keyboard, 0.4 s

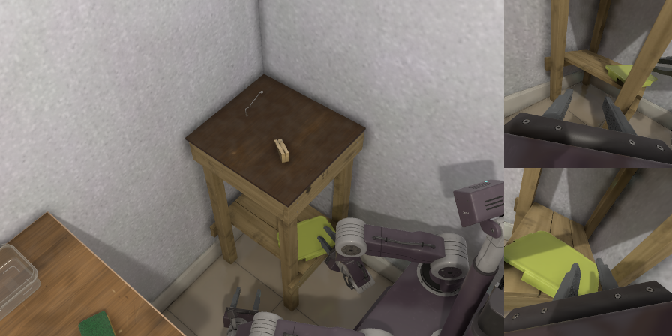R 133 1710 1082, -37 31 88, 54 -70 47, 32. L -144 1749 885, 16 31 94, 99 0 -17, 60. Camera 2053, -6 77 63, 100 8 0

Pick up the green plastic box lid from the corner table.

R> d18 f4 s19 i10 q5 l11 x3
